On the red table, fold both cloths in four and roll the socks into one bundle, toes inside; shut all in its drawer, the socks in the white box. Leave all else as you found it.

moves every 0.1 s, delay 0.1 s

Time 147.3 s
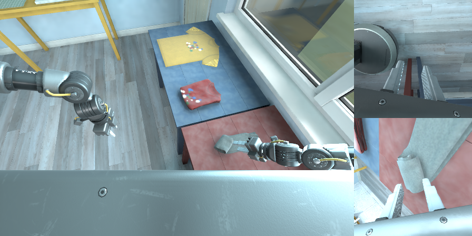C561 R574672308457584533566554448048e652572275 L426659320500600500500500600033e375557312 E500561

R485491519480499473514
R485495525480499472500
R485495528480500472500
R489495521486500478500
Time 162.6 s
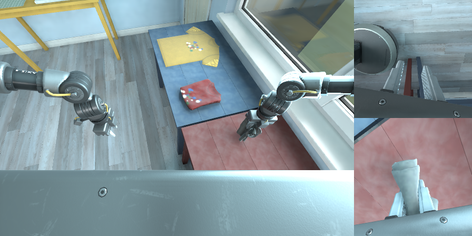C561 R594663332500600500600500497017e635556306 L426659320500600500500500600033e375557312 E500561

R500493507
hold
hold
hold
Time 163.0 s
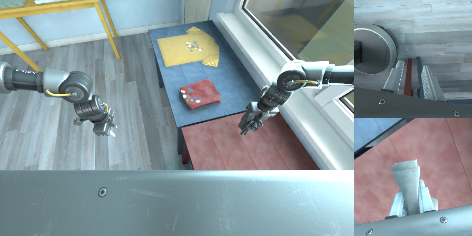C561 R594660336500600500600500497017e634555307 L426659320500600500500500600033e376557312 E500561

hold
hold
R501500499
hold
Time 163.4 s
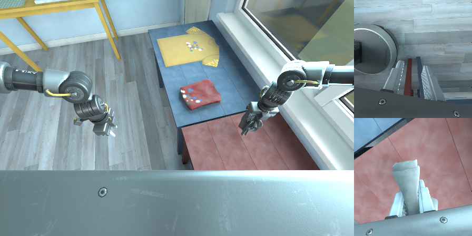C561 R594660336500600500600500497017e634555307 L426659320500600500500500600033e376557312 E500561

hold
R500500499
hold
hold
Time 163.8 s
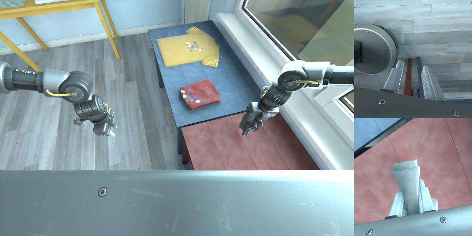C561 R594660335500600500600500497017e634555306 L426659320500600500500500600033e375557312 E500561

hold
hold
hold
hold
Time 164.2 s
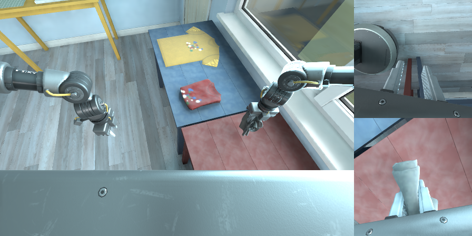C561 R594660335500600500600500497017e634555307 L426659320500600500500500600033e375557312 E500561

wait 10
R500500500
hold
hold
hold
hold
hold
hold
hold
B500500497
B500500490
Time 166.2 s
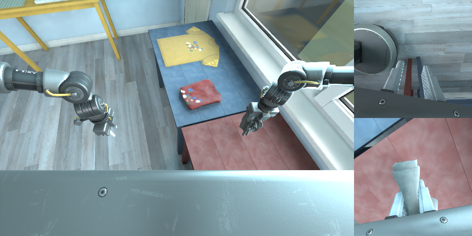C561 R594660335500600500600500497017e635555306 L426659320500600500500500600033e376557312 E500561

B500500481
B500500472
R502500499 B500500463
L502500500 B500500455
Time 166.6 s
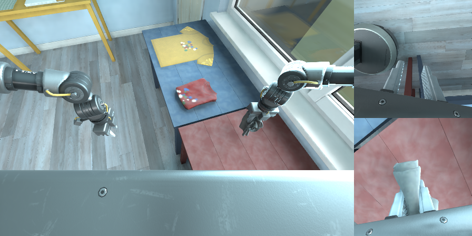C561 R594660335500600500600500497017e636555304 L426659320500600500500500600033e377557314 E500561

B500500448
L501499500 B500500443
B500500436
R501500499500501500500 B500500431
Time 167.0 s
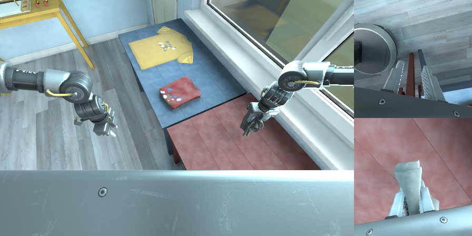C561 R595660335500600500600500497017e637555303 L427659320500600500500500600033e378557315 E500561

L501500500 B500500427
B500500424
B500500421
B500500420
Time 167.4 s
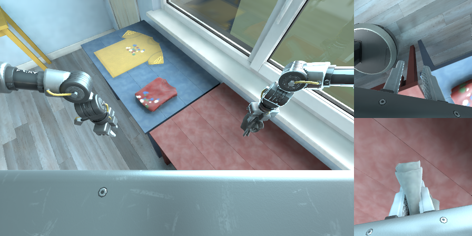C561 R595660335500600500600500497017e635555306 L427659320500600500500500600033e376557312 E500561

B500500418
B499500420
B499500421
B500500424
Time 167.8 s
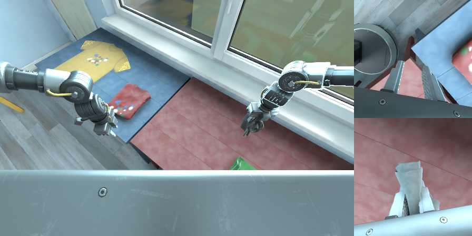C561 R595660335500600500600500497017e637555302 L427659320500600500500500600033e379557316 E500561

B500500429
B500500433
L499500500 B500500438
B500500444
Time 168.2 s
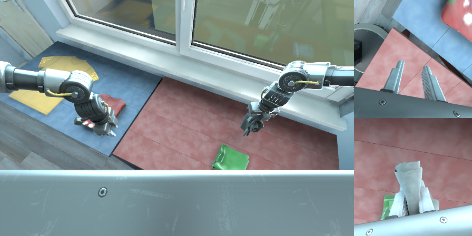C561 R595660335500600500600500497017e636555303 L427659320500600500500500600033e378557315 E500561

R499499500 B500500450
B500500459
B500500467
L498500499 B500500475
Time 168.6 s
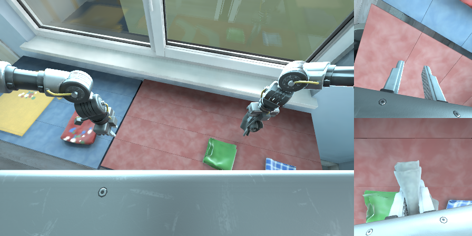C561 R594660335500600500600500497017e635555305 L426659320500600500500500600033e376557313 E500561

B500500484
R498500501 L498500499 B500500493
B495500504
B486500517
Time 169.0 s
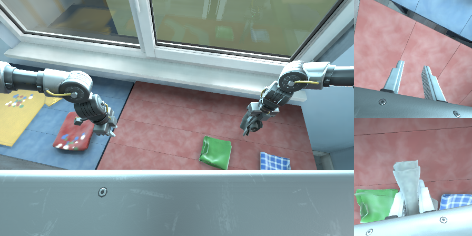C561 R594660335500600500600500497017e634555306 L426659320500600500500500600033e375557310 E500561

B475499530
B464498543
R498497496 L498498495 B454498552
B446497560
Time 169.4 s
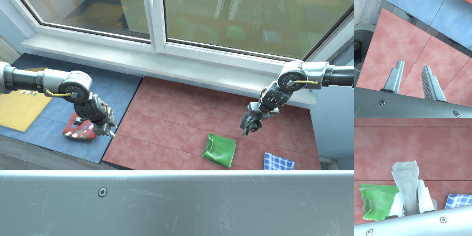C561 R594661335500600499600500497017e632555306 L426659319500600500500500600033e373557305 E500561

R500499499 L500499498500499500500 B440496568
B438496572
R500499500500499500500 B436496573
B437496572
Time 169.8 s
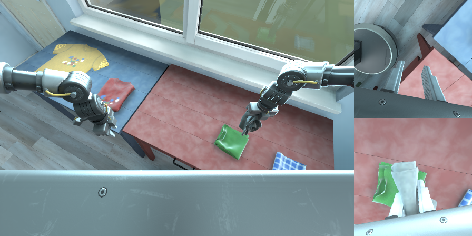C561 R594660336500600500600500497017e632555307 L426659320500600500499500600033e373557304 E500561

B440496569
B445496563
B452497554
R502502501 B461498543
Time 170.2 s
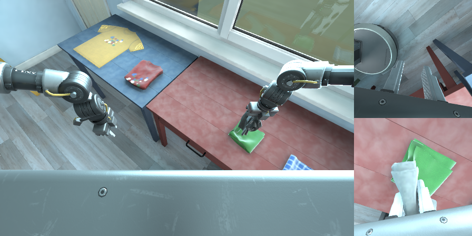C561 R594660336500600500600500497017e633555308 L426659320500600500499500600033e374557307 E500561

B473499530
R502502502 L502501503 B484499518
hold
R502502502 L502501504500501500500
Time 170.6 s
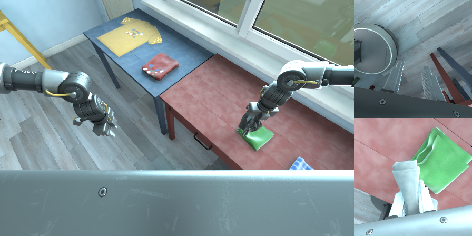C561 R594660336500600500600500497017e635555308 L426659320500600500499500600033e376557313 E500561

hold
L500500500
hold
hold
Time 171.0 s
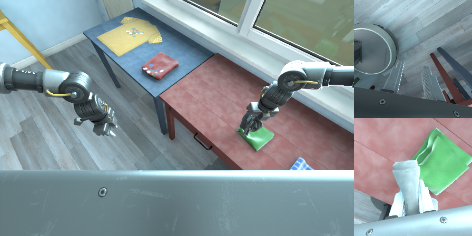C561 R594660335500600500600500497017e634555307 L426659320500600500500500600033e375557312 E500561

hold
hold
hold
hold
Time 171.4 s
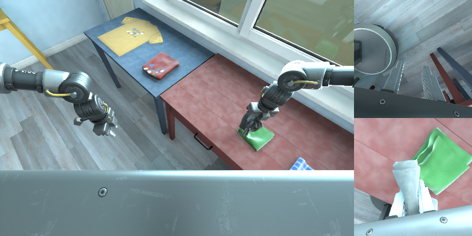C561 R594660335500600500600500497017e634555306 L426659320500600500500500600033e375557311 E500561

hold
hold
R500504500e500504500 L500504500e500504500
R500512500e500512500 L500512500e500512500
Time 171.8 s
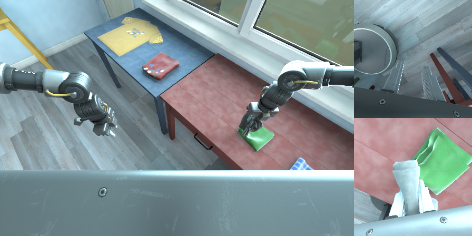C561 R594660335500600500600500497017e634555307 L426659320500600500500500600033e375558312 E500561

R500519500e500519500 L500519500e500519500
R500522500e500522500 L500522500e500522500
R500519500e500520500 L500519500e500520500
R500512500e500513500 L500512500
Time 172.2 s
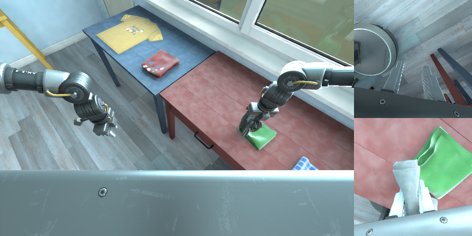C561 R594661335500600500600500497017e634556307 L426659320500600500500500600033e375558312 E500561

hold
hold
hold
hold
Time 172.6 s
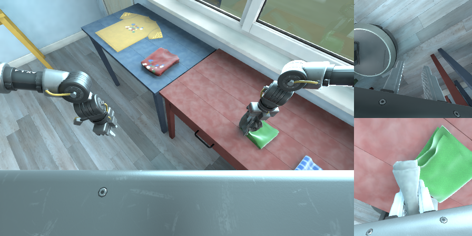C561 R594660335500600500600500497017e634555307 L426659320500600500500500600033e375557312 E500561

hold
L528503500501506500500
L557506500502513499500
L572508499503516499500
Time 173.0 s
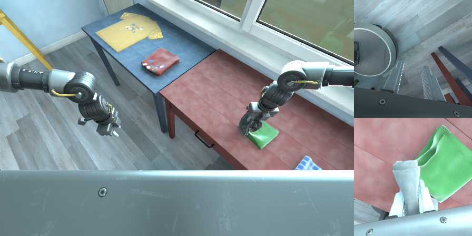C561 R595660335500600500600500497017e635555307 L441661320501600502512498599033e385560318 E500561

R502501500 L572508500503515499500e566513533
L572508499503516499500e570513528
L570508499503516498497e569511521
L570508499503516498500
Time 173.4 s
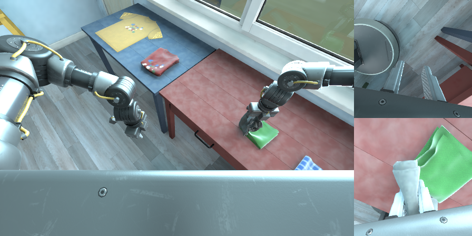C561 R594660335500600500600500497017e634555306 L466664320503600505531494595033e412565330 E500561

L570508500503516498500
L570507500503515499500
L571508499503515499500
L571507499503516498500e564506495
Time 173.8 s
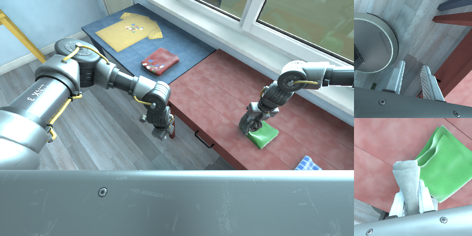C561 R594660335500600500600500497017e634555306 L500668320506599508553490584030e441570332 E500561

L569507499503515498500
L570507499503515498500
L565507499503514499500
L543504499502510499500
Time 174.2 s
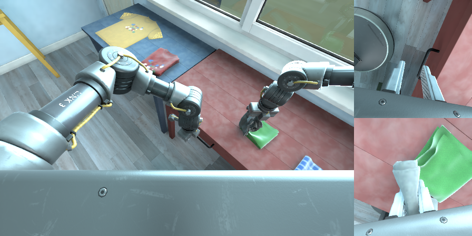C561 R594660335500600500600500497017e634555307 L527671320510599510570486570030e466573327 E500561

L516501500
hold
L497500501
hold
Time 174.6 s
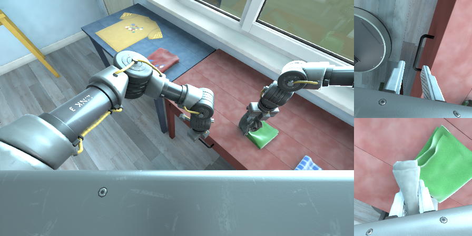C561 R595660335500600500600500497017e635555306 L529671320510599510571485569030e469573325 E500561

hold
L501500500
L502500501
hold
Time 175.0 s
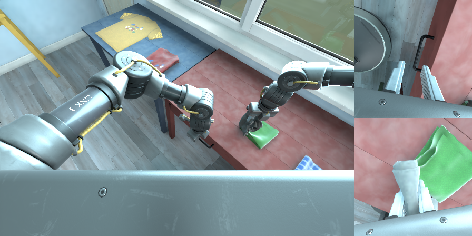C561 R594660335500600500600500497017e634555307 L529671320510599510570485569030e469573325 E500561

L500500500
hold
hold
L502514501505500494500e489519498
L503529503511500489500e478533496
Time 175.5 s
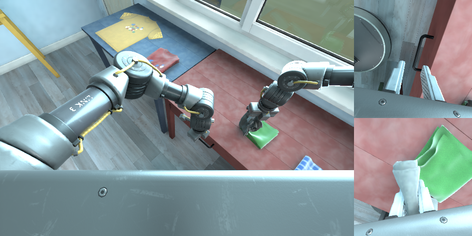C561 R594660335500600500600500497017e634555307 L529671320511599511570484569030e468576325 E500561

L502536504513500487500
L502534504513500486500e473538491
L503534503513500486500e471540488
L503534503513500487500e474539485
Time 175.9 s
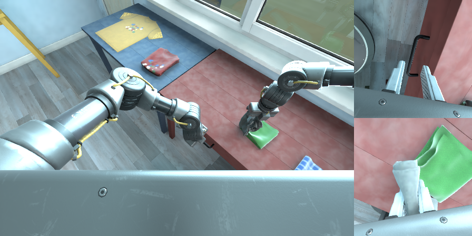C561 R594660335500600500600500497017e634555307 L531687322531590530564457563030e458592321 E500561

L504528506510500491500e483532485
L506523508506500495500e491526485
L509520509503500497500e498522485
L509520509502500498500e501521484
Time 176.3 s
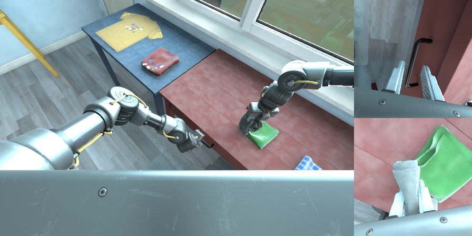C561 R594660335500600500600500497017e635555307 L534697324538584538560446559030e454603315 E500561

L509520509502500498500e503519484
L508518508502500498500e506515485
L505511505e505508491
L501504502500500499469e502502497
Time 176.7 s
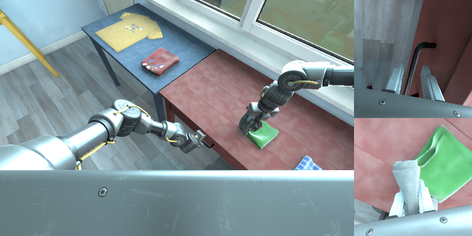C561 R594660335500600500600500497017e634555307 L537704328540583540559444558030e456609309 E500561

hold
hold
hold
L500500499
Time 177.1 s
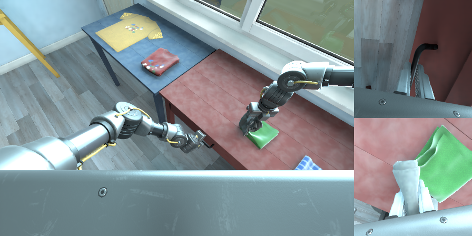C561 R594661335500600500600500497017e634555307 L537705328541582540559443558010e456609309 E500561

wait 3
L491500491499500501500
L481501481498500503500
L471501471494500507500
L466502465490500511500
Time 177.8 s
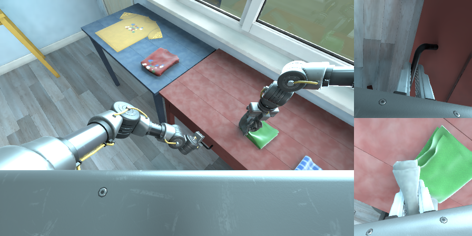C561 R594661335500600500600500497017e634555306 L532705323538584538560446559010e450610309 E500561

L463502463487501513500e485502501
L462502462486501513500e488503500
L463502462487501513500e490505498
L463502462488500513500e492506495
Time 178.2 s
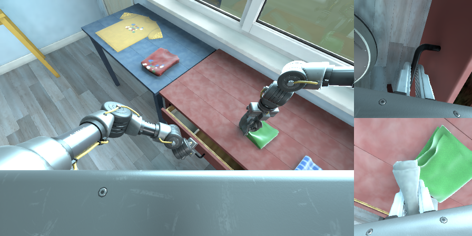C561 R594660335500600500600500497017e634555306 L518705309523594523567467567010e445611310 E500561

L463502462489501511500e491507494
L462502461490501509500e489507494
L463503461492501508500
L464503462493501507500
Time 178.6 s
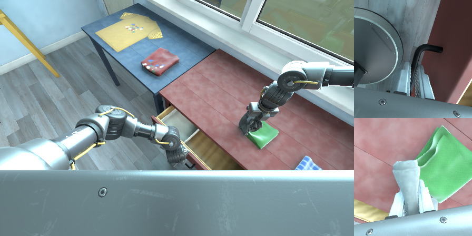C561 R594661335500600500600500497017e634555306 L503705295510599510570486570010e440613308 E500561

L464503463493501507500
L466502464493501507500
L472502470495501505500
L478502476
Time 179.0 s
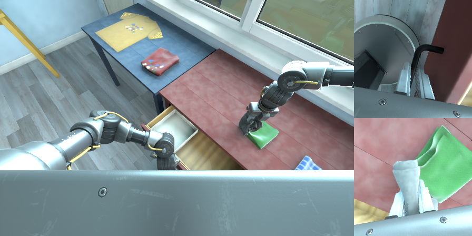C561 R594660335500600500600500497017e634555306 L489705281501600502571498571010e434616305 E500561

L487502484
hold
hold
hold
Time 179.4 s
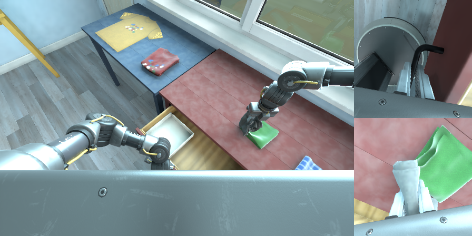C561 R594660335500600500600500497017e634555306 L486705278500600501571499570010e432617304 E500561

hold
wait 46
L499502496499500500514
hold
hold
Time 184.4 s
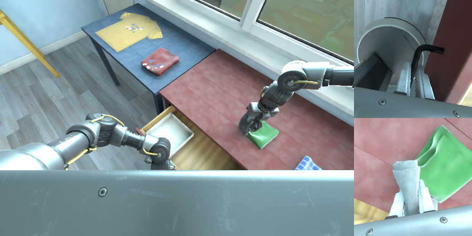C561 R594660335500600500600500497017e634555306 L486705277500600501571499570021e432617304 E500561

hold
L500498500499500500500
L501482501497500502500e514487514
L502462502495500505500e530469531
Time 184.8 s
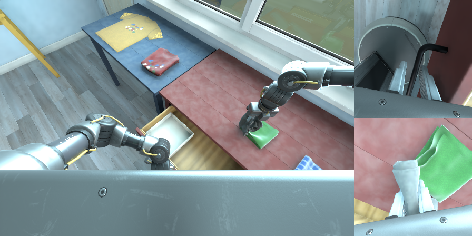C561 R594660335500600500600500497017e634555307 L486705277500600500571500570024e434616306 E500561

R499500500 L500451503494500507500e538453540
R498499500 L495449504494499508500e535445540
R491497500 L477455510496494505500e512439539
R483494500 L457463517499488503500e477446533
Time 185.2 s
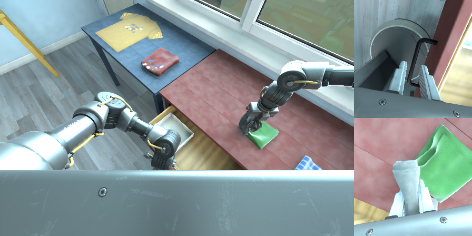C561 R592660335500600500600500497017e633555307 L482683279492599492568511572024e444594322 E500561

R477491500 L444470522500484501500e446458522
R475490501 L440473523501483499500e429466511
R476491500 L439474524502483499500
R477492500 L440474524503483499500
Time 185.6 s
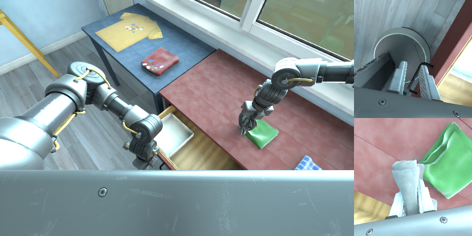C561 R585657335500600500600500497017e629554312 L462673287494599492552510585024e419579328 E500561

R477492500 L441475524503483499500
R476491500 L440475524503483499500e413468470
R475491500 L440475524503483499500
R475491500 L439475524503483499500
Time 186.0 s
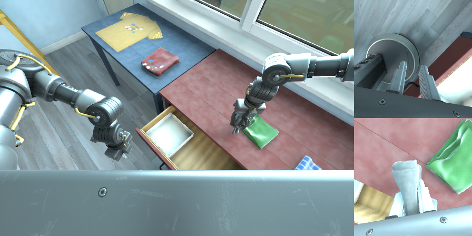C561 R575654336500600500600500497017e622553317 L437662297497600495530505595024e383565316 E500561

R474492499500501500500 L439475524503482499500
R469494499500502500500 L442476523503483499500
R457499496500508501500 L453480519503486499500
R444505493500514501500e455509523 L467486513502491500500
